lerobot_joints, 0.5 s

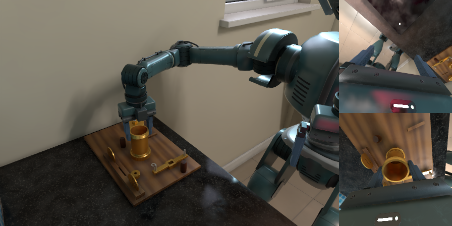R joints 69 69 -66 98 83 -94 125, 450 -397 105, 1 -1 -100, -99 15 -1, 65. L joints 120 36 -94 126 -63 88 -63, 307 98 248, 1 0 -100, 48 -88 0, 110. Torso joints 374. Base. Camera 758 184 586, -51 -68 -52, -80 60 -1
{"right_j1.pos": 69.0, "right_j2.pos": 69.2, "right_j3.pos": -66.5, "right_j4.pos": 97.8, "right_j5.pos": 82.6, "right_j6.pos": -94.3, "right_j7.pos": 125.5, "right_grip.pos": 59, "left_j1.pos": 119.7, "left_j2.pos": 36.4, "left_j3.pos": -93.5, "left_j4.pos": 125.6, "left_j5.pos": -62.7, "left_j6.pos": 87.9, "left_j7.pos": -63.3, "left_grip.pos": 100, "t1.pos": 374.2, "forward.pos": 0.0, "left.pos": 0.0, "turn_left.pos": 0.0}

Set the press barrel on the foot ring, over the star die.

{"right_j1.pos": 67.5, "right_j2.pos": 69.3, "right_j3.pos": -64.7, "right_j4.pos": 98.3, "right_j5.pos": 82.2, "right_j6.pos": -94.0, "right_j7.pos": 167.4, "right_grip.pos": 50, "left_j1.pos": 119.7, "left_j2.pos": 36.4, "left_j3.pos": -93.5, "left_j4.pos": 125.6, "left_j5.pos": -62.6, "left_j6.pos": 88.0, "left_j7.pos": -63.4, "left_grip.pos": 100, "t1.pos": 374.0, "forward.pos": -0.1, "left.pos": -0.1, "turn_left.pos": 0.0}
